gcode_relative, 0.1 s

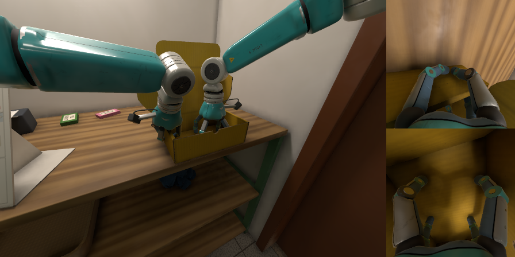R 530 -193 864, 0 0 -100, -64 77 0, 110, tips 0 -62 124, 63 0 123, 0 62 123, -62 0 123. L 543 -34 887, 44 15 -89, 38 86 33, 14, tips 0 10 124, 13 0 123, 0 -18 123, -23 0 124. Base. Head -16 28. Camera 164 -24 1103, 85 -24 -47, -27 -96 0

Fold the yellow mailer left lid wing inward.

T1 G91 G1 X0.0 Y0.0 Z0.0 A0.0 B0.0 C0.0 S110.7
T1 M100 (thumb) 0.0 -0.9 -0.2
T2 G91 G1 X-5.7 Y-1.5 Z11.7 A0.0 B0.0 C0.0 S32.8
T2 M100 (thumb) 0.0 15.4 0.0
T2 M100 (index) 10.5 0.0 0.1
T2 M100 (middle) 0.0 -8.4 0.6
T2 M100 (ring) -8.6 0.0 -0.3
